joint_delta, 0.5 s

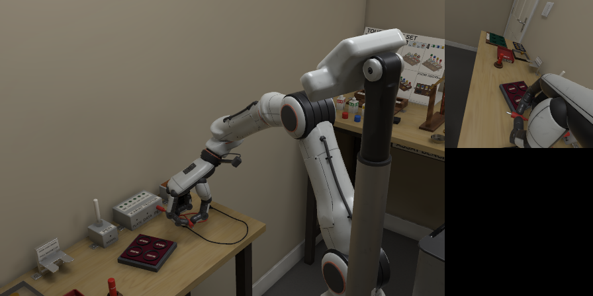R joints 12 26 98 -111 -79 103, 597 52 66, -15 12 -98, 38 92 6, 0, tips 24 53 154, 27 79 156, 9 64 89, -14 61 80, -31 59 72. Torso joints 474. Camera -497 836 1006, 68 -57 -46, -66 -75 -3

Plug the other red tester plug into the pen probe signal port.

R471375657575801510500t503520489i503481488m500500500r500500500l501500500
